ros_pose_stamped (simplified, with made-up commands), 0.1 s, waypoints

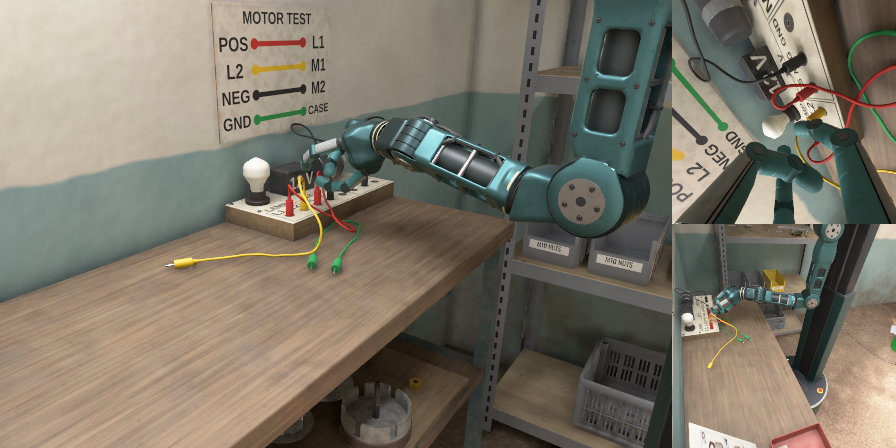R 505 -253 113, 84 -25 -48, -1 88 -47, 32, tips 0 29 107, 19 11 152, -19 11 153. Base. Camera 206 673 359, 26 -90 -34, -96 -28 1
pose: {position: {x: 0.5049, y: -0.2526, z: 0.1134}, orientation: {x: -0.118, y: 0.853, z: -0.209, w: 0.464}}
gripper: {position: 0.0323}
thumb: {thumb_x: 0.0000, thumb_y: 0.0295, thumb_z: 0.1067}
index: {index_x: 0.0190, index_y: 0.0109, index_z: 0.1523}
middle: {middle_x: -0.0190, middle_y: 0.0110, middle_z: 0.1526}
base: {forward: 0.0000, left: 0.0000, turn_left: 0.000}

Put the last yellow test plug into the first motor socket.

pose: {position: {x: 0.5186, y: -0.2278, z: 0.1134}, orientation: {x: -0.064, y: 0.864, z: -0.151, w: 0.476}}
gripper: {position: 0.0327}
thumb: {thumb_x: 0.0000, thumb_y: 0.0293, thumb_z: 0.1062}
index: {index_x: 0.0194, index_y: 0.0109, index_z: 0.1526}
middle: {middle_x: -0.0195, middle_y: 0.0110, middle_z: 0.1528}
base: {forward: 0.0002, left: 0.0000, turn_left: -0.001}
